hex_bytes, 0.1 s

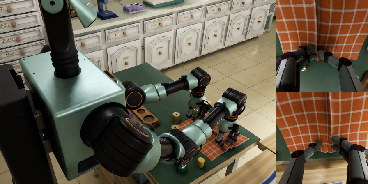R 349 809 794, 0 100 0, 86 0 50, 27, tips 0 -10 147, 12 33 147, -12 35 147. L 255 811 961, 0 100 0, -87 0 -50, 4, tips 0 -1 140, 12 -26 145, -12 -19 144. Base. Camera 827, -1 56 83, 100 2 0

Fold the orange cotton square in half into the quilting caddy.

800800800800800800EBA800800800800800800800800800800800800800800800FFF8008008008008127FF80081A7FA800800800
